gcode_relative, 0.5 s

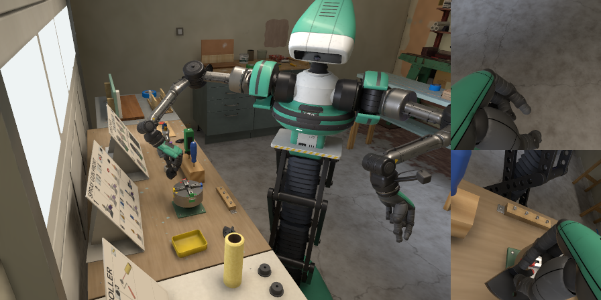R 237 -512 145, 0 -1 -100, -38 92 -1, 0, tips 14 36 124, 17 56 125, 7 45 62, -10 43 56, -22 42 51. L 461 326 243, 44 17 -88, 77 -57 28, 13, tips 15 -27 124, 15 -66 125, 7 -44 74, -10 -40 66, -22 -39 60. Base. Camera 1266 99 832, -84 -31 -45, -36 93 3

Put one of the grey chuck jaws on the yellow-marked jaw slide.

T1 G91 G1 X66.0 Y59.5 Z15.8 A-0.3 B0.1 C17.3 S0.0
T2 G91 G1 X0.0 Y0.0 Z0.0 A0.0 B0.0 C0.0 S12.9
